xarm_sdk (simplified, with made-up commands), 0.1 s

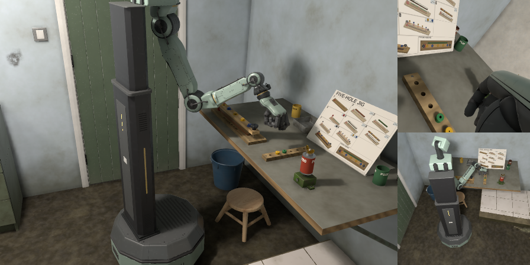R 427 -476 137, 1 -1 -100, 23 -97 1, 17, tips 22 31 128, 23 82 130, 8 52 89, -13 48 79. Base. Camera -721 -1588 854, 48 76 -43, 85 -53 2
arm.set_servo_cartesian([426.7, -476.4, 137.4, 179.3, -0.3, 13.4])
arm.set_gripper_position(129)
arm.move_thumb(22.3, 30.7, 128.5)
arm.move_index(22.8, 82.1, 130.4)
arm.move_middle(8.3, 52.5, 89.3)
arm.move_ring(-13.4, 48.0, 79.2)
base.move(0.0, 0.0, 0.0)

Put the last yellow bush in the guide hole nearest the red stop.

arm.set_servo_cartesian([422.4, -510.2, 110.2, 178.2, 0.1, 8.9])
arm.set_gripper_position(130)
arm.move_thumb(22.4, 30.9, 128.5)
arm.move_middle(8.3, 52.1, 88.8)
arm.move_ring(-13.4, 48.0, 79.3)
